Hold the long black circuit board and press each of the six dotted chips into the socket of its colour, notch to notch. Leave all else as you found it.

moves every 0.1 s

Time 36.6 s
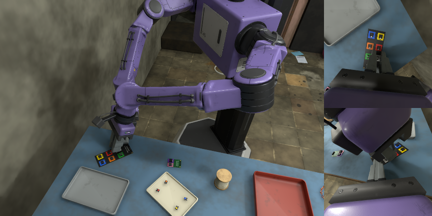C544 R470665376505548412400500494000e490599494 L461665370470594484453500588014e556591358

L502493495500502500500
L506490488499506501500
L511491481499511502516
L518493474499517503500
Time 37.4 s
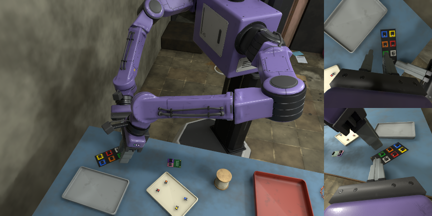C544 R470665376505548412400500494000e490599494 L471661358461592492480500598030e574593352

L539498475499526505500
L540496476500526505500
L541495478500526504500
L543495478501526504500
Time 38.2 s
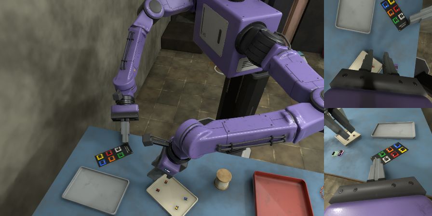C544 R470665376505548412400500494000e490599494 L496659344454587516533500595030e603602352

L522506488501513502500
L514508492501509501500
L508509495
hold
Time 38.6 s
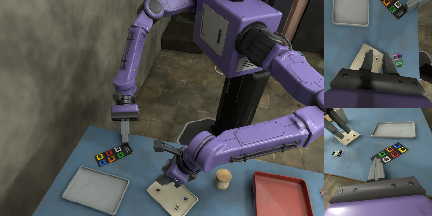C544 R470665376505548412400500494000e490599494 L502660341455586522544500590030e606603353

hold
hold
hold
hold
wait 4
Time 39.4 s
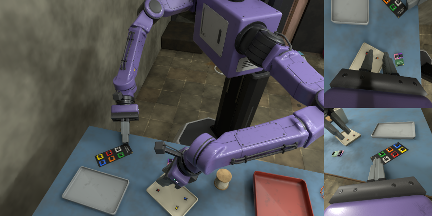C544 R470665376505548412400500494000e490599494 L502661341455587522544500590030e606603353

L499504500500499500486
L499507500500498500500
L499509500
L499509500500498500500
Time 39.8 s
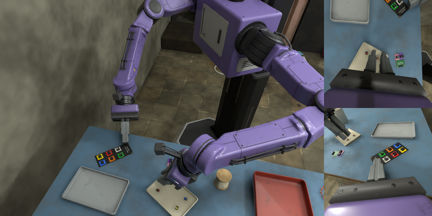C544 R470665376505548412400500494000e490599494 L502663341455586521543500590016e606603353

L499508500
L500506500
L500504500
hold
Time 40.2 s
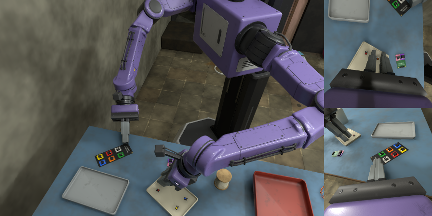C544 R470665376505548412400500494000e490599494 L502665341454586521542500591016e606603353

hold
L499501499500500500484
hold
hold
hold
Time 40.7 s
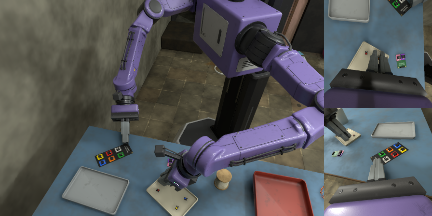C544 R470665376505548412400500494000e490599494 L502665341454586521542500591009e606603353

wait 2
L499496500500499500500
L498492501500497500500
L495489501500493500500
L492489502500489500500
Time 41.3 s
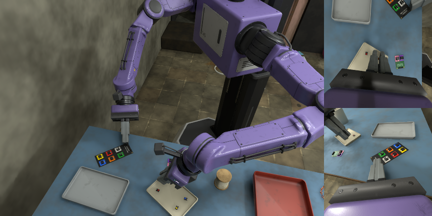C544 R470665376505548412400500494000e490599494 L501662341453586519538500593009e607604353

L488490503500484500500
L485491504500479500500
L483493505500476500500
L483495506500475500500
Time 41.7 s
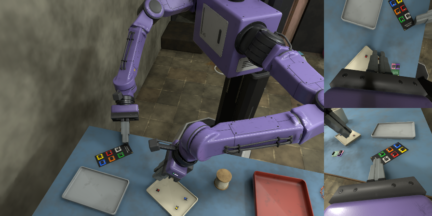C544 R470665376505548412400500494000e490599494 L497660342451587508517500599009e606603353

L483496505500474500500
L483497505500474500500
L483498505500474501500
L483499505500474501500
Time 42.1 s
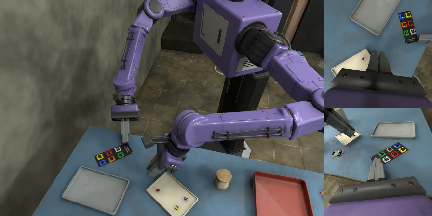C544 R470665376505548412400500494000e490599494 L492659344450587495490500599009e603602352

L484499505500474500500
L484499505500474500500
L484499505500474500500
L484499505500474500500
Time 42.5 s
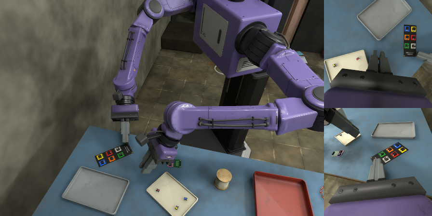C544 R470665376505548412400500494000e490599494 L487658346454587481463500593009e597599351

L484500506500474500500
L484500506500474500500
L485500506500474500500e466491500
L485499506500474500500e465493501
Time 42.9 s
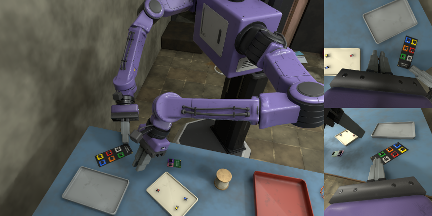C544 R470665376505548412400500494000e490599494 L483658348461587469438500579009e587595351

L485499506500474500500
L485499506500474500500
L485500506500474500500
L485499507500474500500
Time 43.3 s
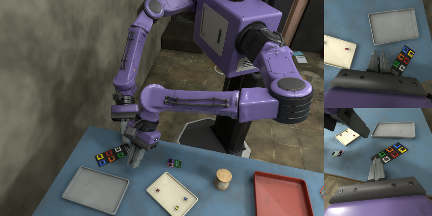C544 R470665376505548412400500494000e490599494 L478658349471587460419500559009e575593352

L485500507499474500500
L486499507500474500500
L486499507500474500500
L486499507500475500500
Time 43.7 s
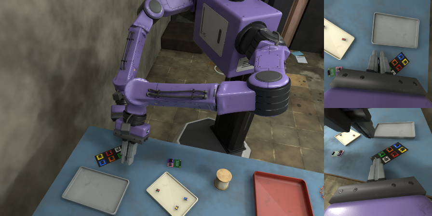C544 R470665376505548412400500494000e490599494 L474657352483587453406500534009e563591355

L486500507500475500500
L486500507500475500500
L486501508500474500500
L486500508499474500500
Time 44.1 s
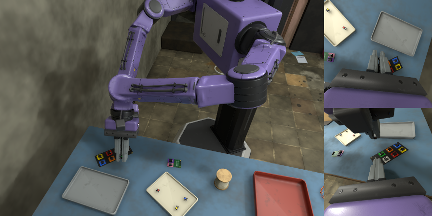C544 R470665376505548412400500494000e490599494 L470657354497587450400500507009e552590360

L485501508499474500500
L485501508500474500500
L485502509500475500500
L486503509500475500500
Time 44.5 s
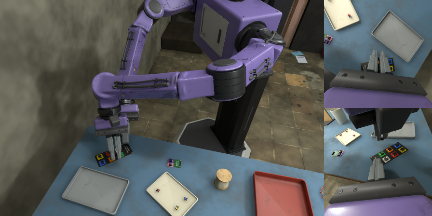C544 R470665376505548412400500494000e490599494 L465658356511587451402500479009e541590368

L488505509500477500500
L489506508500479501500
L490508506500483500500
L492510504500487500500
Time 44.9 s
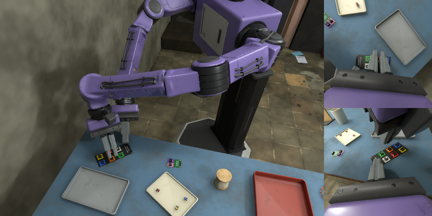C544 R470665376505548412400500494000e490599494 L462659359521587455409500458009e533593375

L495511502500492500500
L497509501500495500500
hold
L499504500
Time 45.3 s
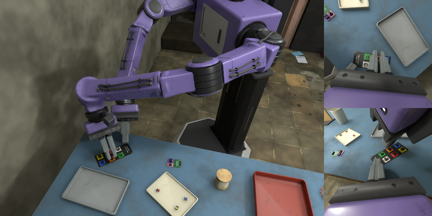C544 R470665376505548412400500494000e490599494 L461662359524587456412500453009e530595378

hold
hold
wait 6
L500503499
L500505500
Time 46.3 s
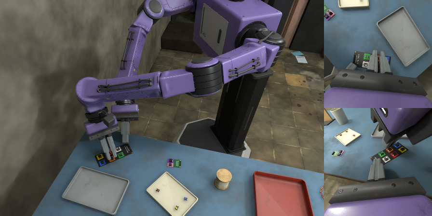C544 R470665376505548412400500494000e490599494 L461662360524587456412500453009e530596379

L500506500
L500506500
L500505500
L500505499
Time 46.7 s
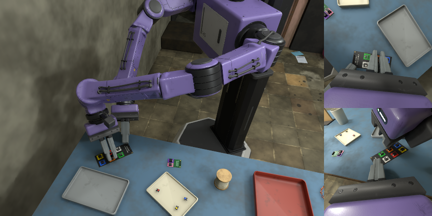C544 R470665376505548412400500494000e490599494 L461664360524587456412500453009e529597379

L499504499
L499504499
hold
hold
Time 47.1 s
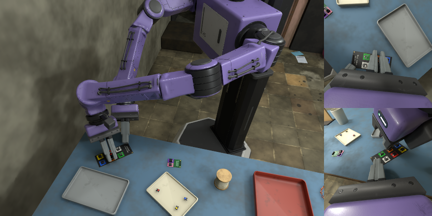C544 R470665376505548412400500494000e490599494 L461665359524587456412500453009e529597379

L500504500
L500506500
L500508500
L500510500
L500511500
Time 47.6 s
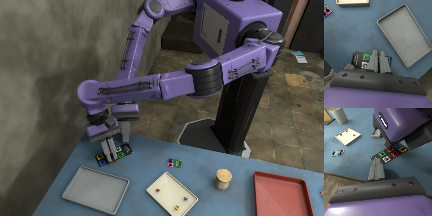C544 R470665376505548412400500494000e490599494 L461665360523586455412499452009e529597379

L500512500
hold
hold
L500507500
L500503500
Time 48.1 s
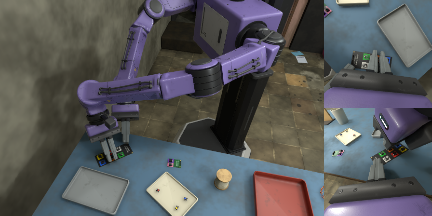C544 R470665376505548413400500494000e490599494 L461665360523586455412499452009e529598379

L500501499
L500499500
hold
hold
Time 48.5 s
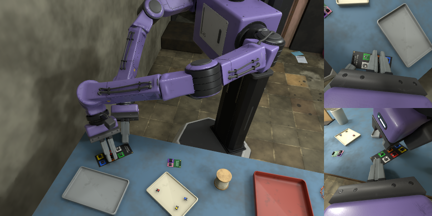C544 R470665376505548412400500494000e490599494 L461665360524586456412500453009e529597379

hold
L499499500500500500510
L499499500500500500506
hold
